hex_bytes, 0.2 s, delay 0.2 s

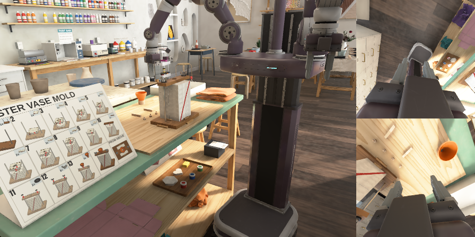R -140 248 1410, 2 100 -1, -47 2 88, 77. L 433 151 796, 0 100 1, -94 0 35, 42. Base. Camera 1307, -1 34 94, 100 3 0

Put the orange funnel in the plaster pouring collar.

83DA459637F78005C82E27FF8057FF8078008008D4800800800
